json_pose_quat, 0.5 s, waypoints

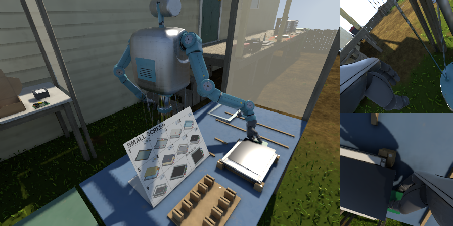R -50 -755 900, -58 -79 -20, 15 14 -98, 0, tips 14 39 125, 20 54 126, 2 55 125. L 90 256 733, 0 0 -100, -98 21 0, 40, tips 15 -19 125, 21 -75 125, 4 -75 126. Base. Camera -945 -844 1552, 66 55 -50, 62 -78 -4
{"right": {"position": [-0.050, -0.755, 0.900], "rotation": [0.183, -0.256, -0.731, 0.605], "gripper": 0.000, "thumb": [0.014, 0.039, 0.125], "index": [0.020, 0.054, 0.126], "middle": [0.002, 0.055, 0.125]}, "left": {"position": [0.090, 0.256, 0.733], "rotation": [0.000, -0.627, 0.779, 0.000], "gripper": 0.040, "thumb": [0.015, -0.019, 0.125], "index": [0.021, -0.075, 0.125], "middle": [0.004, -0.075, 0.126]}, "base": [0.000, 0.000, 0.000]}

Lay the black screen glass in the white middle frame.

{"right": {"position": [-0.051, -0.755, 0.899], "rotation": [0.183, -0.257, -0.732, 0.604], "gripper": 0.011, "thumb": [0.014, 0.034, 0.124], "index": [0.021, 0.061, 0.125], "middle": [0.003, 0.060, 0.125]}, "left": {"position": [0.090, 0.255, 0.733], "gripper": 0.041, "thumb": [0.015, -0.019, 0.124], "index": [0.021, -0.074, 0.125], "middle": [0.004, -0.075, 0.125]}}
